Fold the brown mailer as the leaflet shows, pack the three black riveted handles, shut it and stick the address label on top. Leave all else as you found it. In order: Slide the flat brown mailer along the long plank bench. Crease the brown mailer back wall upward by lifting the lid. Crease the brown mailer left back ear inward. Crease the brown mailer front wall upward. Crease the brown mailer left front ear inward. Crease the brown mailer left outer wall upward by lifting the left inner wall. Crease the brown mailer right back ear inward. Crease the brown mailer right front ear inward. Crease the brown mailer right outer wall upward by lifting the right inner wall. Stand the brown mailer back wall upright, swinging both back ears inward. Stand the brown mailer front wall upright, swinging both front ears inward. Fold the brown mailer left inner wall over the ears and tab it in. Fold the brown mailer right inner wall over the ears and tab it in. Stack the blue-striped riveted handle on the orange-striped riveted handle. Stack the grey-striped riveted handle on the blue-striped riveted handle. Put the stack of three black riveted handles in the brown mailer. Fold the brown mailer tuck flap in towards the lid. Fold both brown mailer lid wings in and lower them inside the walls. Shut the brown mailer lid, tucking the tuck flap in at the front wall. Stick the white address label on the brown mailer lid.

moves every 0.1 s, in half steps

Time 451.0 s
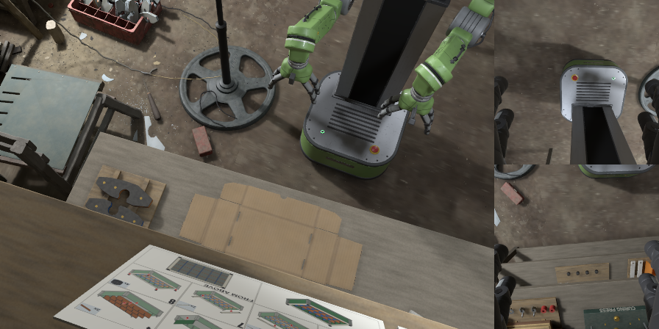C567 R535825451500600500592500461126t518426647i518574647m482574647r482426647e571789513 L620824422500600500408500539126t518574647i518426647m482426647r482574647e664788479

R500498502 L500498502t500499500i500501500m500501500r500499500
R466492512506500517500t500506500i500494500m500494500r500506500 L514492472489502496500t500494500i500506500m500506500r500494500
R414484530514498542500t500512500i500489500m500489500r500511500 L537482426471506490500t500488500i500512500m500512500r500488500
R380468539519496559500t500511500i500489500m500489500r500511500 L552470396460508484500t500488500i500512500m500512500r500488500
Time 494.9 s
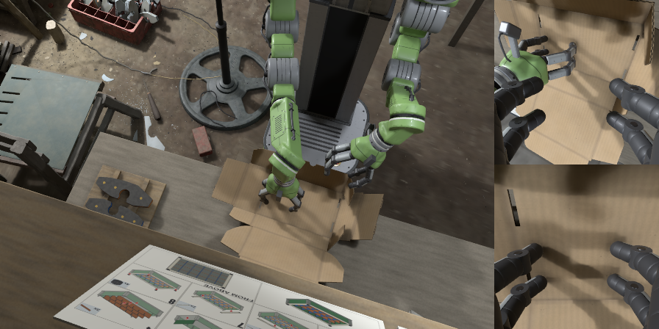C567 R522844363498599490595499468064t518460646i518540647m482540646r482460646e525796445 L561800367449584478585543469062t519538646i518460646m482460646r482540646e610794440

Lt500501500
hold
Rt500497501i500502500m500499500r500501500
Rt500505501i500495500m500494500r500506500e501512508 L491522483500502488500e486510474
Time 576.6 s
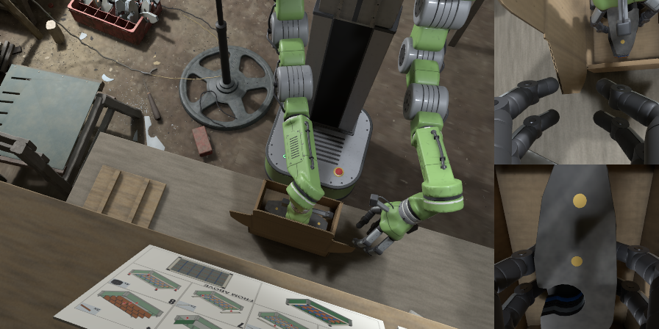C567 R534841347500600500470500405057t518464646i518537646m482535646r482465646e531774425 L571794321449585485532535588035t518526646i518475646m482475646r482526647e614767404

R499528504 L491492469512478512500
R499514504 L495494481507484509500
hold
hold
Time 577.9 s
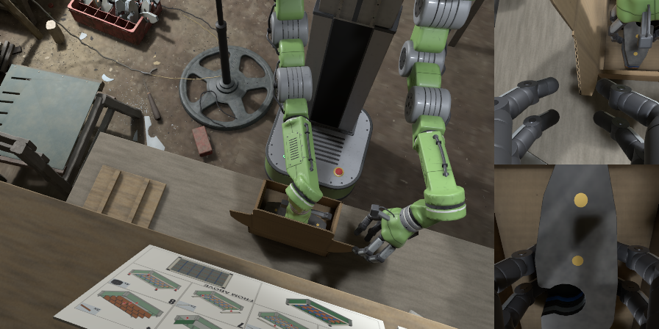C567 R533845347500600500470499405057t518464646i518537646m482535646r482465646e530776425 L570793317446583484523532592035t518526646i518475646m482475646r482526647e614765400

Rt500505499i500491499m500492499r500508499
R498500502t500499500i500501500m500501500r500499500
Rt500499500i500501500m500501500r500499500
R498498502t500498500i500502500m500502500r500498500
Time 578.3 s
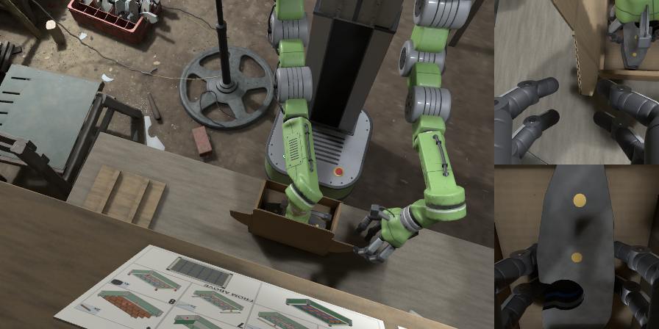C567 R533845347500600500469500405061t518462646i518539647m482537647r482463646e530776425 L570793317446583484523532592035t518526646i518475646m482475646r482526647e614765400

R499488504t500498500i500502500m500501500r500498500
R499472504t500495500i500505500m500505500r500495500
R499450504t500496500i500504500
R499430504i500501500
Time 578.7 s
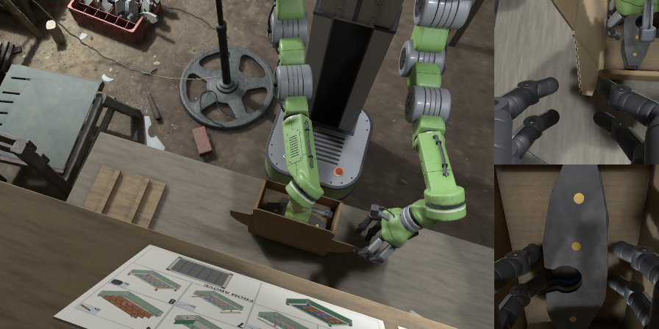C567 R533838347500600499470499405069t518458646i518543647m482541647r482459646e530774425 L570793317446583484523532592035t518526646i518475646m482475646r482526647e614765400

R498414502
R498412502i500499500e499460492
R500442502e498474490
R501478504
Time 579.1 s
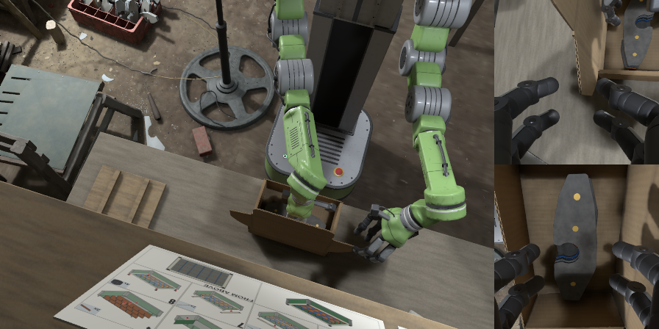C567 R533824347500600499469499405069t518458646i518543647m482542647r482458646e530767425 L570793317446583484523532592035t518526646i518475646m482475646r482526647e614764400

R499498504
hold
hold
hold
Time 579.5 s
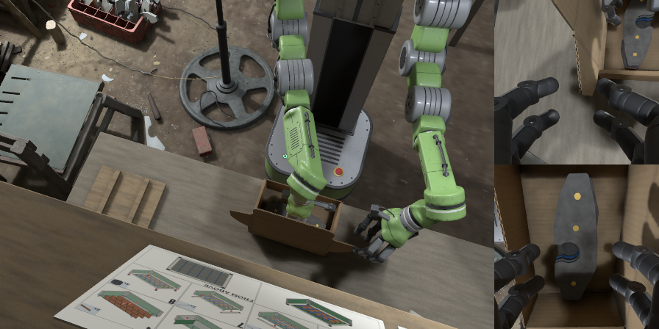C567 R533824347500600499469499405069t518458646i518543647m482542647r482458646e530767425 L570793317446583484523532592035t518526646i518475646m482475646r482526647e614764400

R505442507483500505500t500506500i500494500m500494500r500506500 L499498504504500497500
R507384509465500509500t500511500i500489500m500489500r500511500 L499498504508500497500
R507354509461500512500t500512500i500488500m500488500r500512500 L499496506508500497500
R505356503469500511500t500512500i500488500m500488500r500512500 L499496506508500497500
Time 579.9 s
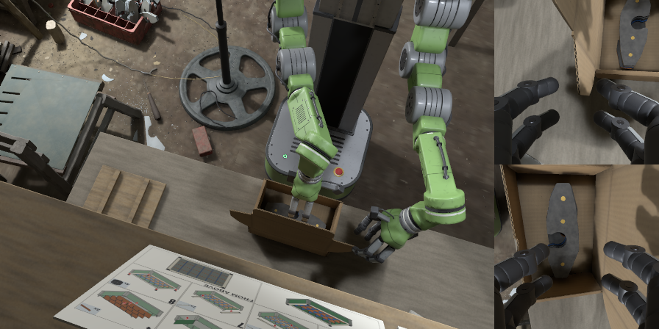C567 R534801347493597478470477407048t518468646i518533647m482532647r482468647e532767433 L570793317448584488523527593035t518526646i518475646m482475646r482526647e613762399

R504358487481500507500t500512500i500488500m500488500r500512500e510450484 L496498503510500496500
R502364473490500504500t500511500i500488500m500488500r500512500 L498500500510500496500
R497378456494500503500t500507498i500488497m500488497r500512497 L498500498510500496500
R490398447t500501500i500498500m500499500r500501500 L498500500510500496500
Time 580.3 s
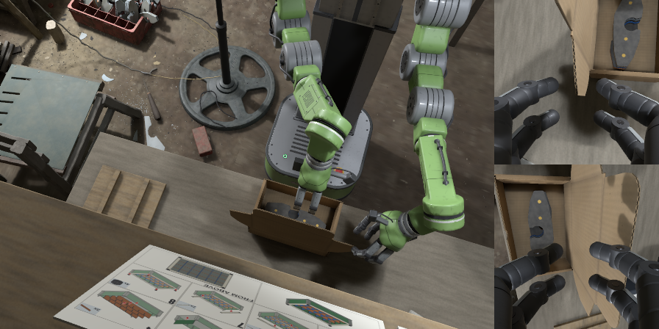C567 R534775340490595471471469409022t518480646i518519646m482518645r482482645e534753428 L570793317450586495524520595035t518526646i518475646m482475646r482526647e612758396

R480438434t500503500i500496499m500496499r500504499 L498496502508500497500
R475476429t500513496i500483494m500483494r500517494 L499496506508500499500e495492483
R480498452t500500501i500500501m500500501r500500501 Le498500486
R491500483t500497501 L499498504502500500500
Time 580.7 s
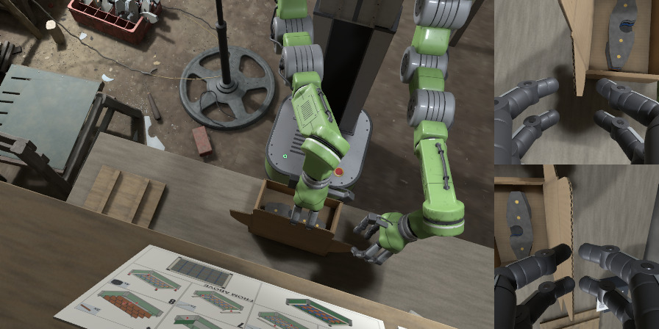C567 R530770328490595472471470409011t518486645i518512644m482512644r482488644e532741417 L570793317451587499524515596035t518526646i518475646m482475646r482526647e612757393

Rr500491504
Ri500504501
hold
hold
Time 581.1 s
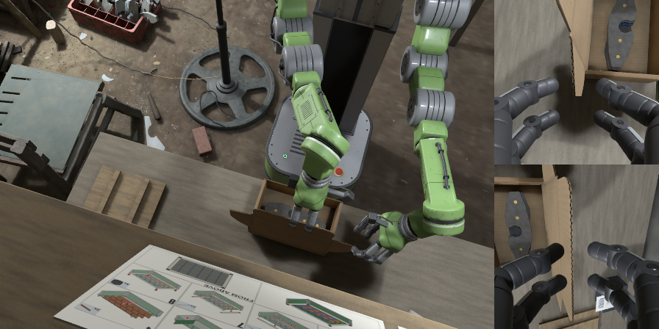C567 R530769328490595471471469409022t518481646i518519647m482519647r482482647e532742417 L570793318451587499524515596035t518526646i518475646m482475646r482526647e612757393

R498502502 L498500500
R498502502
R498502502
hold
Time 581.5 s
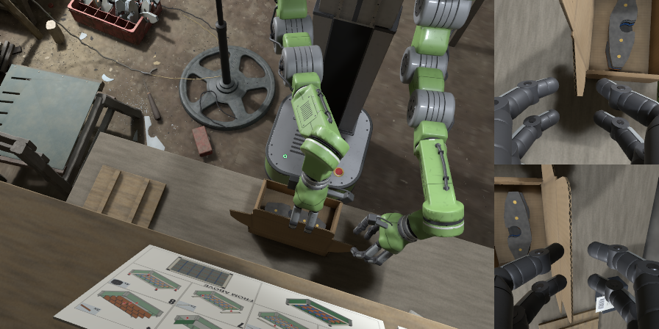C567 R530770328490595471471469409022t518481646i518519647m482519647r482481647e532742417 L570793317451587499524515596035t518526646i518475646m482475646r482526647e612756393

hold
hold
R499512508t500505500i500495500m500495500r500506500
R502524512
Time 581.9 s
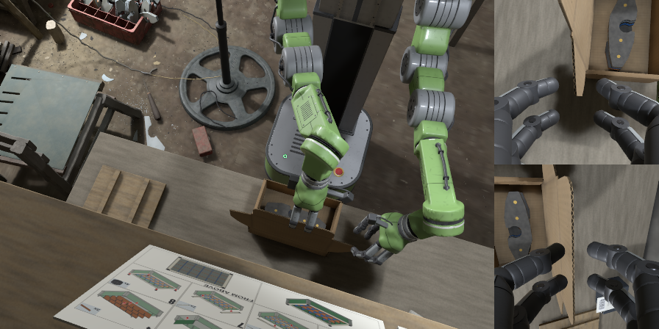C567 R531772328490595471471469409018t518483646i518517647m482517647r482484647e532743417 L570793317451587499524515596035t518526646i518475646m482475646r482526647e612757393

R502528510i500495500m500495500
R499520506t500505500i500495500m500494500r500506500
R499510504i500495500m500495500r500506500
R498504502t500504500i500495500m500494500r500506500
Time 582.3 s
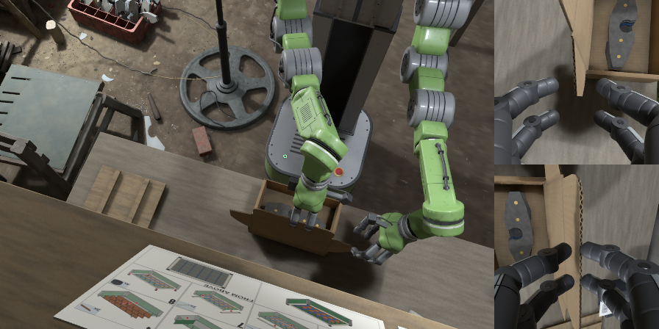C567 R531775329490595471471469409007t518489646i518511647m482511647r482490647e532747419 L570793317451587499524515596035t518526646i518475646m482475646r482526647e612757393

Rt500505500i500495500m500494500r500506500
R499500506i500501500m500494500
R503500520496500501500t500505500m500499499r500501499
R507504533494500501500t500502499i500495498m500494497r500506497
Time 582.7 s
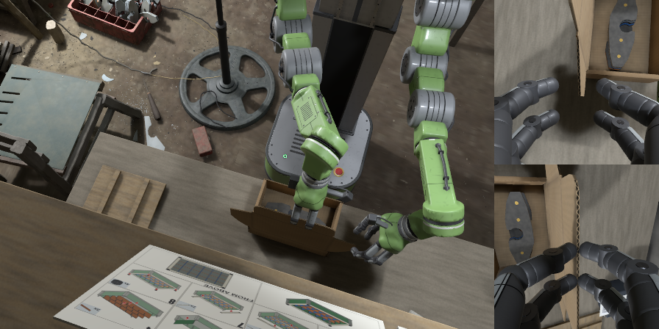C567 R531776331490594469471467410001t518494646i518511647m482509647r482493647e533748420 L570793317451587499524515596035t518526646i518475646m482475646r482526647e612757393

R510506539492500501500t500511494i500480490m500480489r500520489
R510510539488500504500t500520487i500465479m500465478r500534478
R510516539483500507500t500527482i500460471m500458469r500542468
R510526541481500507500t500523485i500466476m500464474r500538472
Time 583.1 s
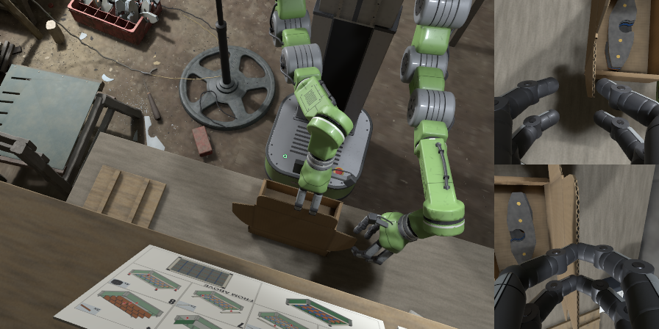C567 R534776338487590459473456414000t518497644i518505644m482504645r482496646e534757429 L570793318451587499524515596035t518526646i518475646m482475646r482526647e612756393

R510538539481500507500i500465475m500464474r500538471
R509552533481500507500t501523484i500464473m500463472r500539470
R506566525487500506500i500463473
R502582516494500503500
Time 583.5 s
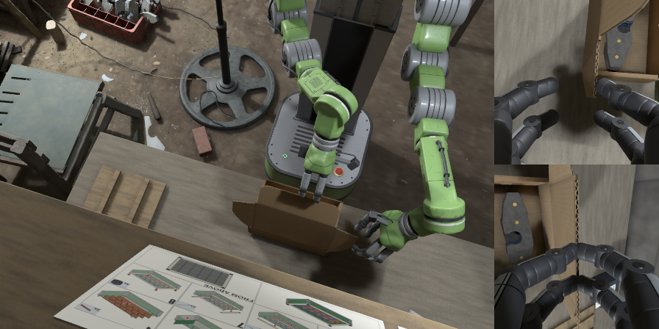C567 R537781346482582446475443422000t519496644i518505644m482505645r482497645e536771441 L570792319451587498524516596035t518526646i518475646m482475646r482526647e612756393

R496592501504500499500t500524484e495552519 Le500498500
R492570487508498497500
R491552481510498496500t499520487i500467477m500466476r500536473
R491540479510500496500t500521486i500466476m500465475r500537472
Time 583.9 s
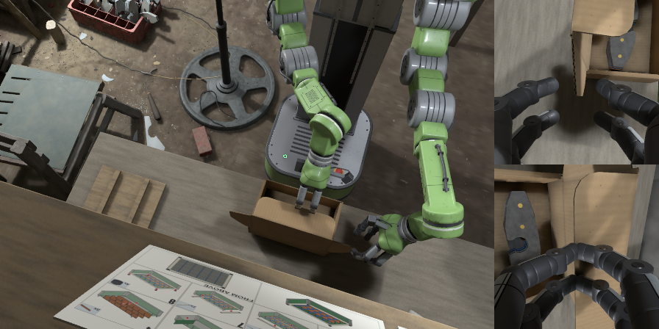C567 R535795342484585450474447419000t518497644i518505644m482504644r482496646e535778442 L569794317451587499524515596035t518526646i518475646m482475646r482526647e612756393

R490534477508500497500t500522485i500465474m500464474r500539470
R488528476t500524484i500464473m500463473r500540469
R491518483
R495508493i500463473
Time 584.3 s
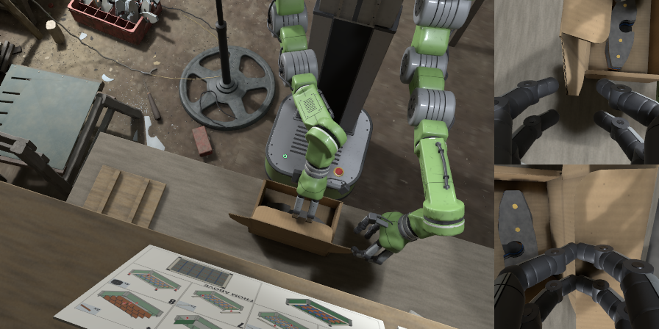C567 R534800338484586452474450418000t519496644i518505644m482504644r482495646e534777438 L570793318451587498524515596035t518526646i518475646m482475646r482526647e612756393

hold
Rt500519488i500470480m500469479r500533476
Rt500512492i500478487m500478487r500525484
R502488510502500500500t500509494i500482490m500482489r500520487
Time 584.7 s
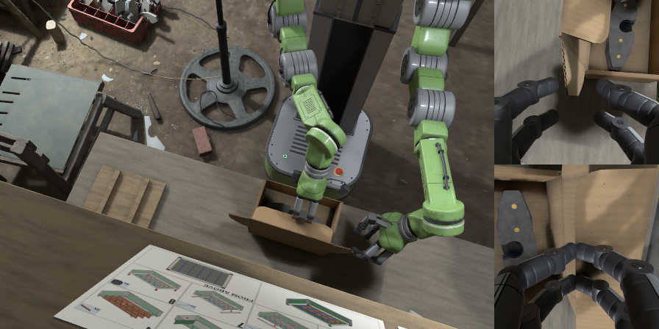C567 R534800339484586452474450418000t519495644i518505645m482504645r482495646e534777439 L570793317451587499524515596035t518526646i518475646m482475646r482526647e612756393

R506466527508500497500t500497498i500497496m500497496r500505494
R501442534514500496500t500483501i500517501m500517501r500485499
R486426525516500496500t500477502i500525503m500525502r500476501
R463420508516500496500t500481502m500523503
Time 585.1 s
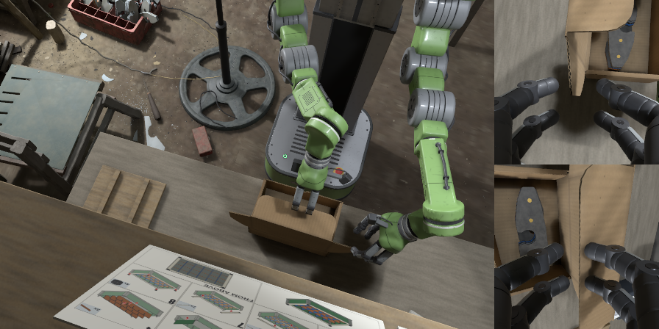C567 R533788343487591460473458414028t519476646i518520646m482520645r482480646e534770437 L570793317451587499524515596035t518526646i518475646m482475646r482526647e612756393

R435424500515500494500t500491501m500513502r500486502
R413440501513500494500i500504501r500496501
R397462512512500496500t500501501i500501500
R388484521512500496500i500499500m500499500r500501500
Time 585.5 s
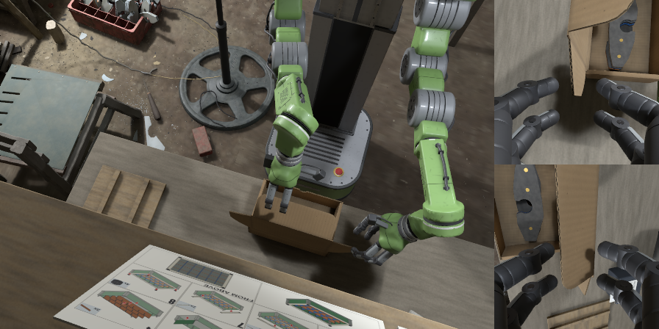C567 R515778344490595469471468410041t519472646i518528647m482529647r482472647e526757432 L569793317451587499524515596035t518526646i518475646m482475646r482526647e612756393

R387498528509500495500
R392516523505500483500t500501500i500499500
R403542511500498462500m500499500r500501500
R409562500495496444500i500499500m500499500
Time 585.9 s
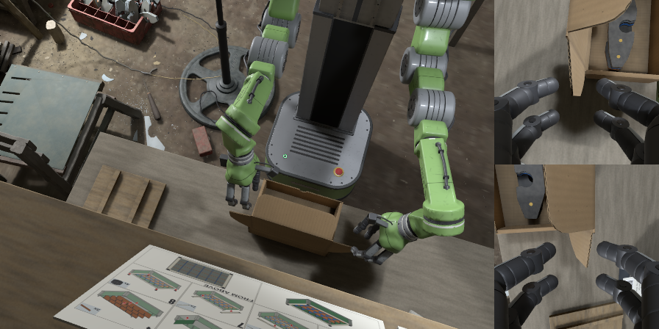C567 R494784348509596472467476409039t519473647i518528647m482528647r482472647e512755433 L570793318451587498524515596035t518526646i518475646m482475646r482526647e612756393

R414572495494496434500t500501500i500498500m500498500r500502500
R430560495493498444500
R464532500493500469500m500499500
L503498504
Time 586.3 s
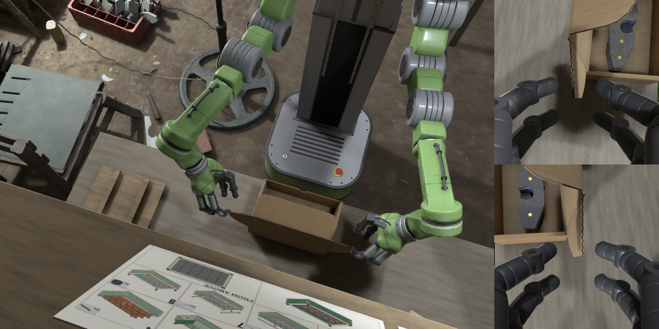C567 R482794346539586469462484409036t519474647i518526647m482526647r482474647e496756432 L569793317451587499524515596035t518526646i518475646m482475646r482526647e612756393

R507496503
hold
hold
hold
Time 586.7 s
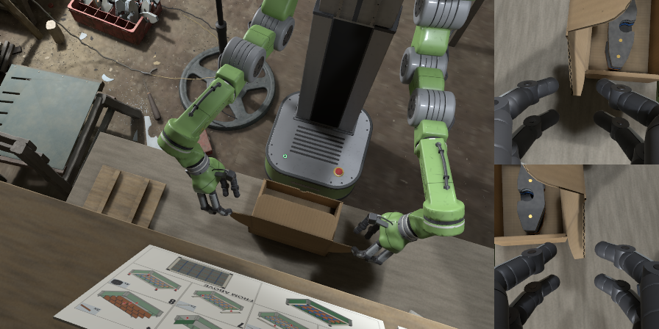C567 R483793346538587468462483409036t519474647i518526647m482526647r482474647e496756432 L570793318451587499524515596035t518526646i518475646m482475646r482526647e612756393

hold
hold
hold
hold
